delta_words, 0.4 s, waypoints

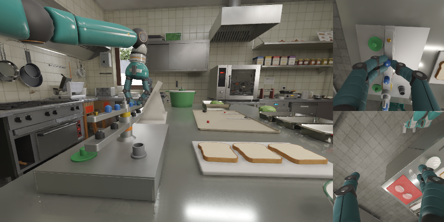R 519 -217 -219, 0 100 0, -71 0 71, 126, tips 0 -75 146, 12 74 147, -12 74 147. L -123 56 541, -8 100 -2, 99 8 -9, 4, tips 0 12 145, 12 -10 147, -12 -8 146. Base. Head 45 10. Camera 228, 0 17 98, 100 0 0

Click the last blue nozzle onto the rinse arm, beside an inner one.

R right 1 down 1 tipaway 0 L up 6 tipaway 0 close 4t500491496i500507497m500506498 B500500500
